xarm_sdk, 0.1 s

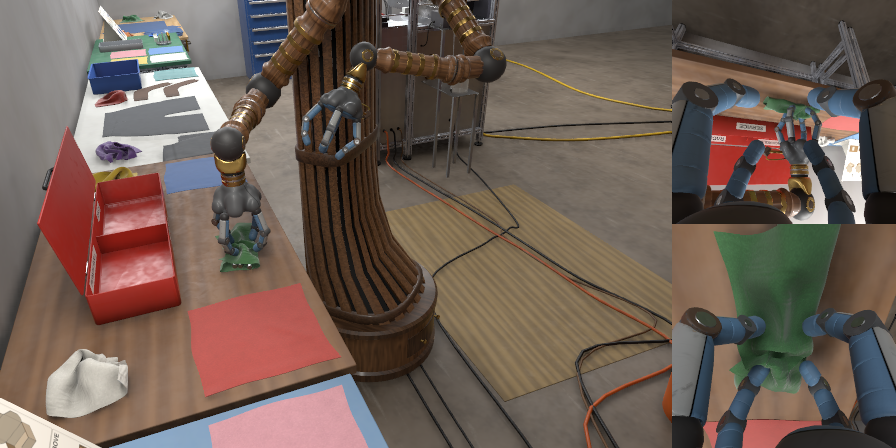R -49 -683 882, 0 0 -100, 100 5 0, 64, tips 0 -42 178, 42 0 179, 0 42 179, -40 1 178. L 28 -360 1050, -21 -53 -82, 87 27 -40, 79, tips 0 50 179, 50 0 179, 0 -50 179, -50 0 179. Base. Camera 726 -1552 1599, -42 75 -51, 88 47 -3
right.set_servo_cartesian([-49.2, -682.7, 881.7, 179.8, 0.1, 92.8])
right.set_gripper_position(279)
right.move_thumb(0.0, -41.9, 178.5)
right.move_index(41.6, 0.3, 178.8)
right.move_middle(-0.2, 41.8, 178.8)
right.move_ring(-39.9, 0.5, 177.7)
left.set_servo_cartesian([28.3, -360.4, 1049.8, -153.8, 24.0, 118.6])
left.set_gripper_position(346)
left.move_thumb(0.0, 49.5, 178.8)
left.move_index(49.8, -0.1, 179.0)
left.move_middle(-0.1, -49.6, 179.0)
left.move_ring(-49.7, 0.1, 178.8)
base.move(0.0, 0.0, 0.0)

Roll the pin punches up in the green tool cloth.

right.set_servo_cartesian([-49.2, -683.3, 878.4, 179.8, 0.1, 92.8])
right.set_gripper_position(312)
right.move_thumb(0.0, -45.8, 178.5)
right.move_index(45.8, 0.3, 178.8)
right.move_middle(-0.2, 45.6, 178.8)
right.move_ring(-47.7, -0.5, 178.9)
left.set_servo_cartesian([28.3, -360.5, 1049.6, -153.9, 23.9, 118.6])
left.move_thumb(0.0, 49.1, 178.7)
left.move_index(49.6, -0.1, 178.9)
left.move_middle(-0.1, -49.1, 178.9)
left.move_ring(-49.2, 0.1, 178.7)
